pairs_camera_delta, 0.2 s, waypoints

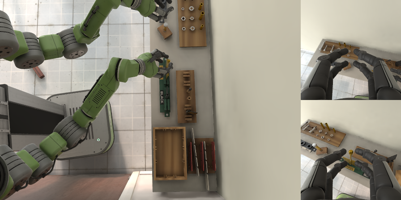R 60 -152 1096, 66 -19 73, 44 89 -16, 20, tips 19 -18 146, 18 18 147, -18 18 147, -18 -17 147. L 59 -345 997, 71 -7 70, 22 97 -13, 11, tips 18 13 146, 18 -14 147, -18 -14 146, -18 14 146. Camera 1261, 0 -14 -99

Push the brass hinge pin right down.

R: position x=+1 y=-4 z=-26 rotation rx=+3.9 ry=+7.3 rz=-0.5 grip=-9 thumb thumb_x=+0 thumb_y=+4 thumb_z=+0 index index_x=+0 index_y=-6 index_z=+0 middle middle_x=+0 middle_y=-5 middle_z=+0 ring ring_x=+0 ring_y=+5 ring_z=+0 | L: position x=+0 y=+0 z=+0 thumb thumb_x=+0 thumb_y=+0 thumb_z=+0 index index_x=+0 index_y=+0 index_z=+0 middle middle_x=+0 middle_y=+0 middle_z=+0 ring ring_x=+0 ring_y=+0 ring_z=+0
